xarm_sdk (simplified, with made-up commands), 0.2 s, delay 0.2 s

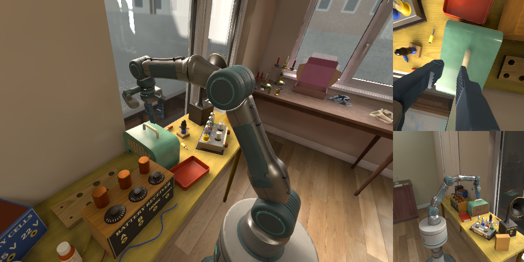R 591 -247 1202, -7 -12 -99, 44 89 -14, 30. Base. Camera 227 395 1645, 19 -81 -56, -95 -29 9
arm.set_servo_cartesian([591.0, -247.1, 1201.7, -172.0, -0.2, 153.5])
arm.set_gripper_position(285)
base.move(0.0, 0.0, 0.0)

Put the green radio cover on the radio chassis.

arm.set_servo_cartesian([614.8, -231.6, 1198.0, -169.8, 0.1, 156.7])
